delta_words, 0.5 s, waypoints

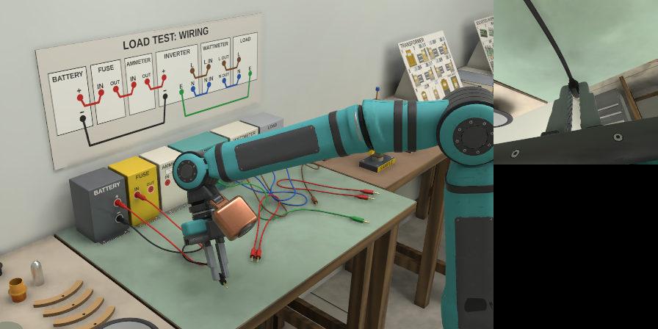R -53 681 937, 23 85 -48, 90 0 43, 11. Camera 742, 0 42 91, 100 0 0

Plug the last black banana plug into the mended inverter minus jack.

R right 5 up 31 away 75 tipaway 7 cw 47 tipleft 1 close 11
